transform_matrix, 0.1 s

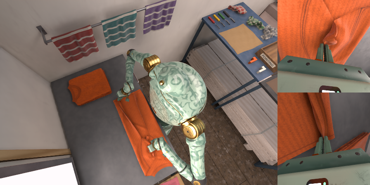R 364 -250 807, 53 0 -85, 85 -1 53, 5. L 297 235 815, 20 1 -98, 98 0 20, 5. Base. Camera 401 187 1996, -18 -32 -93, -89 46 1
right matrix: 0.004 0.849 0.529 0.364 1.000 -0.007 0.004 -0.250 0.007 0.529 -0.849 0.807; gripper: 0.005
left matrix: -0.004 0.980 0.198 0.297 1.000 0.003 0.007 0.235 0.007 0.198 -0.980 0.815; gripper: 0.005
base: 0.000 0.000 0.000

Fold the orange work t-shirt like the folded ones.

right matrix: 0.004 0.862 0.506 0.363 1.000 -0.007 0.004 -0.250 0.007 0.506 -0.862 0.807; gripper: 0.006
left matrix: -0.004 0.982 0.189 0.296 1.000 0.003 0.007 0.235 0.007 0.189 -0.982 0.814; gripper: 0.007
